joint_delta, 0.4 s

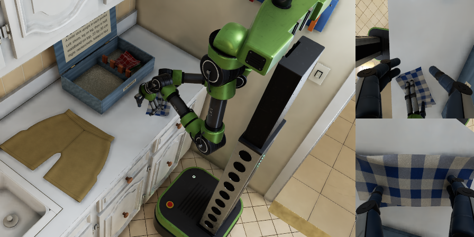R joints -35 6 78 140 86 93, 458 -44 16, -1 0 -100, -57 82 1, 126, tips 0 -76 145, 12 74 147, -12 75 147. L joints -15 -15 116 -13 -65 -160, 418 151 117, -3 0 -100, 100 6 -3, 59, tips 0 39 145, 12 -38 147, -12 -37 147. Torso joints 817. Base. Camera -259 1169 1539, 28 -58 -77, -79 -59 15

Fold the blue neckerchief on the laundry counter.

R508481522504421405500t500501500i500500500m500499500 L501501499500500499501t500500500i500500500m500500500
